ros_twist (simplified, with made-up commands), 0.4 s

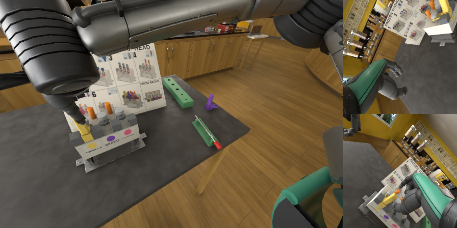R 435 78 227, 26 4 -96, 88 41 25, 31, tips 15 15 125, 15 78 125, 6 44 74, -10 40 66, -22 39 60. L 395 367 216, 10 24 -97, -95 32 -2, 38, tips 15 -20 124, 24 -73 125, 6 -73 126, -10 -40 66, -21 -39 59. Base. Head -22 33. Camera 150 -32 426, 68 -31 -66, -36 -93 6

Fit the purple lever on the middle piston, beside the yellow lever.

right_twist: {linear: {x: 0.032, y: -0.116, z: 0.013}, angular: {x: 0.06, y: 0.06, z: -0.52}}
right_gripper: {position: 0.031}
right_thumb: {thumb_x: 0.000, thumb_y: 0.000, thumb_z: 0.000}
right_index: {index_x: 0.000, index_y: 0.000, index_z: 0.000}
right_middle: {middle_x: 0.000, middle_y: 0.000, middle_z: 0.000}
right_ring: {ring_x: 0.000, ring_y: 0.000, ring_z: 0.000}
right_little: {little_x: 0.000, little_y: 0.000, little_z: 0.000}
left_twist: {linear: {x: 0.000, y: 0.000, z: 0.000}, angular: {x: 0.00, y: 0.00, z: 0.00}}
left_gripper: {position: 0.038}
left_thumb: {thumb_x: 0.000, thumb_y: 0.000, thumb_z: 0.000}
left_index: {index_x: 0.000, index_y: 0.000, index_z: 0.000}
left_middle: {middle_x: 0.000, middle_y: 0.000, middle_z: 0.000}
left_ring: {ring_x: 0.000, ring_y: 0.000, ring_z: 0.000}
left_little: {little_x: 0.000, little_y: 0.000, little_z: 0.000}
cmd_vel: {linear: {x: 0.000, y: 0.000}, angular: {z: 0.000}}
head: {pan: 0.00, tilt: 0.00}
